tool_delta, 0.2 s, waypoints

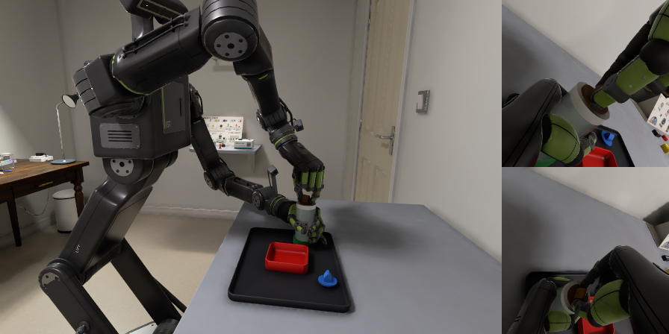R 141 215 671, 0 100 0, 75 0 -67, 8, tips 15 30 125, 15 62 126, 6 44 73, -10 40 65, -21 39 58. L 143 283 625, -3 15 -99, -100 0 3, 1, tips 13 -31 121, 18 -48 123, 4 -46 121, -13 -48 121, -28 -85 110. Base. Camera 345, 0 20 98, 100 0 0

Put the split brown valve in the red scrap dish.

R500500500500500500492t501515496i502485495m500500497r500500497l500500498 L499500500500500500499t500492498i502512495m500500500l500499500 B500500500
